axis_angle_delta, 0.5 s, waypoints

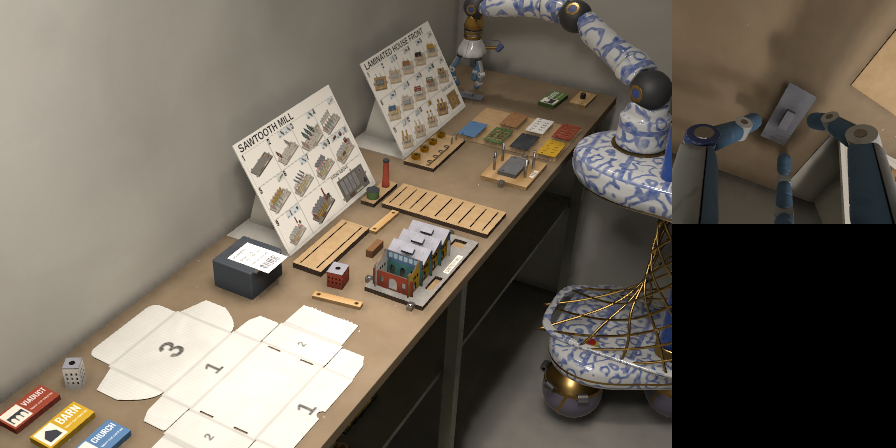R 663 -166 44, 0 0 -100, 1 100 0, 59, tips 0 -37 147, 33 19 147, -33 19 147. Base. Camera -370 2367 1180, 44 -72 -53, -86 -52 -1

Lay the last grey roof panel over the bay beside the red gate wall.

position: -0.2 -0.7 -1.3; rotation: -0.01 0.00 1.00 1.5; gripper: 4.9; thumb: 0.0 0.5 0.0; index: -0.4 -0.3 0.0; middle: 0.4 -0.3 0.0
base: 0.0 0.0 0.0
